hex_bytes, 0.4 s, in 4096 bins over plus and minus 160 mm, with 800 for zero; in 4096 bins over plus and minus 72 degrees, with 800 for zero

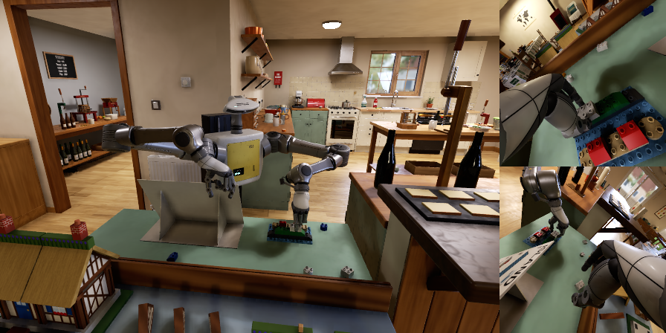R -101 374 843, -1 100 0, 99 1 -15, 33, tips 13 16 134, 16 84 135, 6 47 80, -11 43 71. L 201 575 965, -1 100 0, 12 0 99, 14, tips 15 -30 133, 17 -72 135, 7 -48 68, -11 -47 60. Base. Camera 637, 0 30 95, 100 0 0

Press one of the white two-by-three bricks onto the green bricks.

6949A85487F48029F8AEE8007D58067FB8368067FA8038138007FC80E80280675E800800800D757EE86A8107FE78E817800800800800800800800800800
